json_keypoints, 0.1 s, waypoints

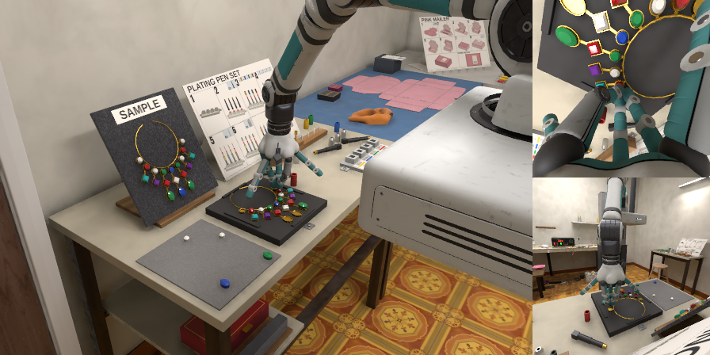R 650 -276 792, 0 0 -100, 96 -30 0, 0, tips 0 -6 147, 112 -36 129, 6 7 151, -7 7 151, -113 -36 129. Base. Camera -3 551 1371, 57 -68 -47, -77 -64 0
{"arm": {"points": [649.3, -276.6, 912.0, 639.9, -273.4, 791.9, 659.4, -279.4, 792.0], "thumb": [0.0, -6.0, 147.4], "index": [112.4, -36.3, 129.4], "middle": [6.1, 6.5, 151.3], "ring": [-7.1, 6.7, 151.0], "little": [-112.9, -36.4, 129.2]}, "base": [0.0, 0.0, 0.000]}

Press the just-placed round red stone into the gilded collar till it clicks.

{"arm": {"points": [648.7, -276.1, 899.4, 639.2, -272.8, 779.4, 658.7, -278.9, 779.4], "thumb": [0.0, -2.3, 145.2], "index": [107.0, -35.2, 133.8], "middle": [0.1, 0.3, 147.7], "ring": [-1.6, 1.7, 146.8], "little": [-107.8, -35.1, 133.0]}, "base": [0.2, -0.7, 0.000]}
